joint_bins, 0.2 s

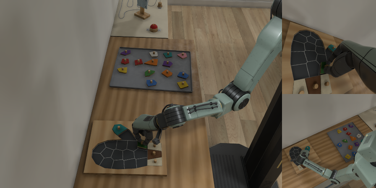R joints -36 19 90 -36 -93 63, 608 240 50, 2 -1 -100, 83 -56 2, 1, tips 19 41 149, 21 69 151, 8 53 87, -13 49 77. Torso joints 706. Base. Camera 586 976 1046, 3 -72 -70, -100 -5 1

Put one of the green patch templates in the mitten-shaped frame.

129 128 128 130 129 124 0 128 128 128 128 128 128 128 128 128 128 128 128 128 128 128 128
